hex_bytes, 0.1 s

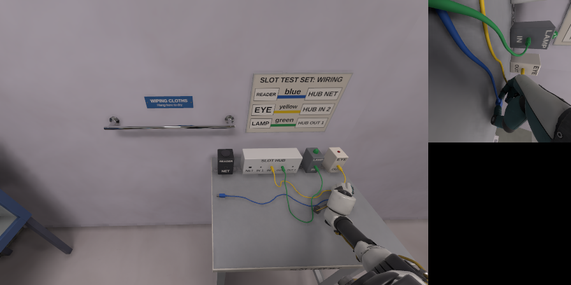R 613 703 460, 77 64 -4, 6 -1 100, 8, tips 17 28 106, 18 58 109, 6 44 74, -10 40 66, -22 39 59. Base. Camera 706, 0 62 78, 100 0 0

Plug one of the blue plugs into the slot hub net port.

800800800800800800F1B8008008008047E67FB800800800800800800800800800800800800
